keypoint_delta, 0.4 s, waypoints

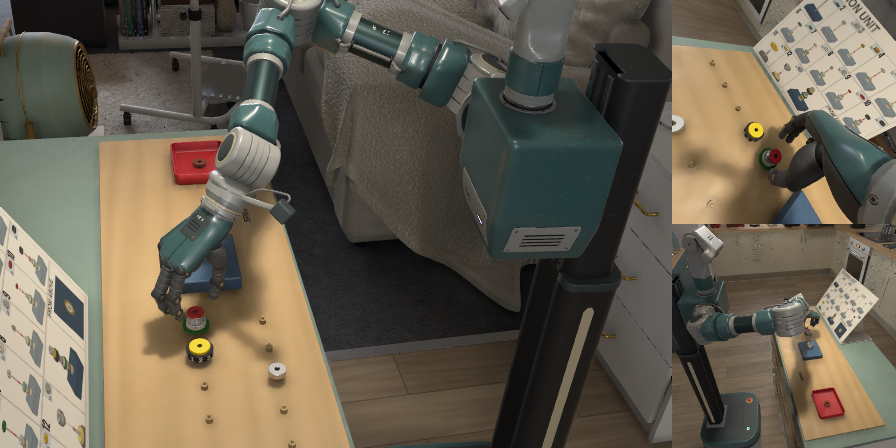R -146 826 952, 0 100 0, -74 0 -68, 50, tips 15 15 124, 23 79 125, 7 80 125, -10 41 66, -21 39 60. Base. Camera 894, 4 58 81, 100 -7 0

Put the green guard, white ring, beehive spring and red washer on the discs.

R500521502502500499503501499t500500500i500500500m500500500r500500500l500500500 B500500500
